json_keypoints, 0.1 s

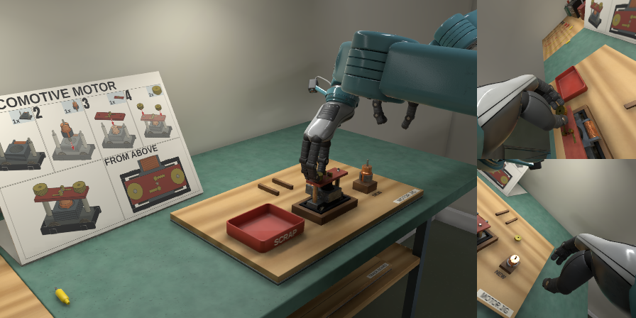R 467 -212 171, 0 0 -100, 99 -15 0, 41, tips 15 19 124, 24 75 125, 7 75 125. L 518 46 115, 0 0 -100, 7 -100 0, 21, tips 14 -28 125, 25 -62 125, 6 -64 125. Base. Camera 114 822 472, 57 -74 -36, -79 -61 1
{"right": {"points": [467.0, -212.1, 291.0, 436.9, -207.5, 171.0, 497.5, -216.7, 171.1], "thumb": [14.9, 18.5, 123.9], "index": [24.3, 74.8, 125.4], "middle": [6.8, 74.8, 125.3]}, "left": {"points": [517.2, 45.9, 234.6, 519.1, 26.0, 114.6, 516.2, 66.5, 114.7], "thumb": [14.1, -27.5, 124.7], "index": [24.6, -62.0, 125.4], "middle": [6.4, -64.3, 125.1]}, "base": [0.0, 0.0, 0.000]}

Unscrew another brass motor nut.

{"right": {"points": [467.0, -211.9, 291.0, 437.0, -207.5, 170.9, 497.2, -216.5, 171.0], "thumb": [15.0, 18.3, 123.9], "index": [24.3, 74.9, 125.3]}, "left": {"points": [517.1, 46.0, 236.6, 510.1, 24.8, 116.6, 525.2, 67.6, 116.7], "thumb": [14.1, -25.5, 124.7], "index": [24.6, -66.0, 125.4], "middle": [6.4, -68.3, 125.1]}}
